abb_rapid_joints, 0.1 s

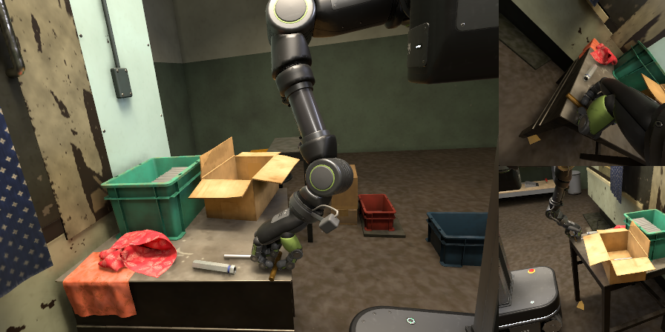R joints 91 -9 26 105 32 59 -26, 358 31 501, 0 0 -100, 100 -3 0, 0, tips 19 38 97, 22 60 96, 6 49 66, -12 46 59, -25 44 54. Torso joints 605. Camera 248 524 861, 26 -92 -28, -96 -24 -10
MoveAbsJ [91.4,-9.1,26.2,105.0,32.3,59.5,-25.7], vmax, fine, tool0;
g_MoveTo 0.5;
Set_thumb [19.0,38.0,97.0];
Set_index [22.2,59.8,96.3];
Set_middle [6.3,49.4,65.6];
Set_ring [-11.8,46.4,59.4];
Set_little [-25.1,43.8,54.4];
Set_torso [604.8];

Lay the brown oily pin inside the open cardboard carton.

MoveAbsJ [93.7,-8.7,27.3,107.3,33.4,59.9,-26.1], vmax, fine, tool0;
g_MoveTo 0.1;
Set_thumb [19.6,41.4,95.6];
Set_index [22.8,56.0,94.2];
Set_middle [6.3,49.6,64.1];
Set_ring [-11.8,46.4,57.5];
Set_little [-25.1,43.8,52.4];
